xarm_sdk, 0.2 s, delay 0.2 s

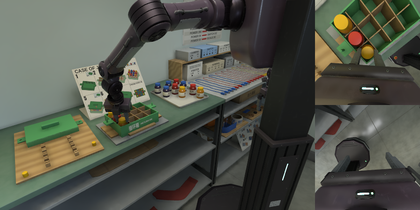R 285 -244 805, 0 0 -100, 0 -100 0, 110. L 178 602 887, 34 -9 -94, -25 -97 0, 37. Base. Camera -658 542 1349, 89 -12 -43, -15 -99 -4
right.set_servo_cartesian([285.1, -244.4, 804.6, 179.9, 0.1, 0.0])
right.set_gripper_position(850)
left.set_servo_cartesian([178.4, 601.6, 887.1, -179.8, -20.3, -14.8])
left.set_gripper_position(282)
base.move(0.0, 0.0, 0.0)

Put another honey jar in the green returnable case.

right.set_servo_cartesian([285.0, -244.6, 804.6, 179.9, 0.1, 0.0])
left.set_servo_cartesian([178.4, 601.5, 887.2, -179.7, -20.3, -14.8])
left.set_gripper_position(398)
base.move(0.0, 0.1, 0.0)
